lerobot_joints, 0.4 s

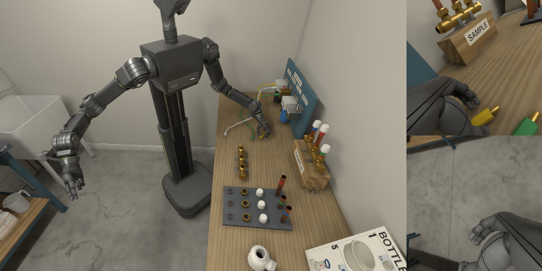R joints -47 42 59 104 60 -59 145, 305 -652 1117, 94 -10 -32, -34 -34 -88, 33, tips 13 16 104, 20 62 105, 6 62 105, -8 34 56, -18 33 50. L joints -16 25 10 91 41 -40 1, 413 370 874, 10 -23 -97, -97 -22 -5, 33, tips 13 -16 104, 19 -62 105, 5 -62 105, -8 -34 56, -18 -32 50. Torso joints 927. Base. Camera 922 -495 1723, -60 45 -66, 63 77 -5
{"right_j1.pos": -46.9, "right_j2.pos": 41.6, "right_j3.pos": 58.6, "right_j4.pos": 104.2, "right_j5.pos": 60.0, "right_j6.pos": -59.2, "right_j7.pos": 145.0, "right_grip.pos": 41, "right_thumb_x.pos": 12.8, "right_thumb_y.pos": 16.3, "right_thumb_z.pos": 104.1, "right_index_x.pos": 19.9, "right_index_y.pos": 61.9, "right_index_z.pos": 105.1, "right_middle_x.pos": 5.6, "right_middle_y.pos": 62.0, "right_middle_z.pos": 105.0, "right_ring_x.pos": -8.0, "right_ring_y.pos": 34.0, "right_ring_z.pos": 55.6, "right_little_x.pos": -18.2, "right_little_y.pos": 33.2, "right_little_z.pos": 49.8, "left_j1.pos": -15.9, "left_j2.pos": 24.7, "left_j3.pos": 10.4, "left_j4.pos": 91.5, "left_j5.pos": 40.6, "left_j6.pos": -39.6, "left_j7.pos": 1.0, "left_grip.pos": 41, "left_thumb_x.pos": 12.8, "left_thumb_y.pos": -16.5, "left_thumb_z.pos": 104.5, "left_index_x.pos": 19.5, "left_index_y.pos": -62.0, "left_index_z.pos": 105.5, "left_middle_x.pos": 5.2, "left_middle_y.pos": -62.2, "left_middle_z.pos": 105.2, "left_ring_x.pos": -8.3, "left_ring_y.pos": -33.8, "left_ring_z.pos": 55.6, "left_little_x.pos": -18.1, "left_little_y.pos": -32.5, "left_little_z.pos": 50.2, "t1.pos": 927.2, "forward.pos": 0.0, "left.pos": 0.0, "turn_left.pos": 0.0}

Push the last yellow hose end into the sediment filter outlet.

{"right_j1.pos": -46.9, "right_j2.pos": 41.7, "right_j3.pos": 58.5, "right_j4.pos": 104.3, "right_j5.pos": 59.7, "right_j6.pos": -59.3, "right_j7.pos": 145.3, "right_grip.pos": 41, "right_thumb_x.pos": 12.6, "right_thumb_y.pos": 15.7, "right_thumb_z.pos": 104.1, "right_index_x.pos": 20.0, "right_index_y.pos": 62.4, "right_index_z.pos": 105.2, "right_middle_x.pos": 5.7, "right_middle_y.pos": 62.1, "right_middle_z.pos": 104.9, "right_ring_x.pos": -8.6, "right_ring_y.pos": 34.2, "right_ring_z.pos": 56.0, "right_little_x.pos": -18.1, "right_little_y.pos": 33.2, "right_little_z.pos": 49.8, "left_j1.pos": -15.0, "left_j2.pos": 24.1, "left_j3.pos": 9.4, "left_j4.pos": 88.3, "left_j5.pos": 41.0, "left_j6.pos": -37.1, "left_j7.pos": -0.3, "left_grip.pos": 41, "left_thumb_x.pos": 13.0, "left_thumb_y.pos": -16.3, "left_thumb_z.pos": 104.5, "left_index_x.pos": 19.5, "left_index_y.pos": -62.2, "left_index_z.pos": 105.5, "left_middle_x.pos": 5.2, "left_middle_y.pos": -62.3, "left_middle_z.pos": 105.3, "left_ring_x.pos": -8.4, "left_ring_y.pos": -33.9, "left_ring_z.pos": 55.4, "left_little_x.pos": -17.6, "left_little_y.pos": -32.5, "left_little_z.pos": 50.4, "t1.pos": 927.1, "forward.pos": 0.0, "left.pos": 0.0, "turn_left.pos": 0.0}
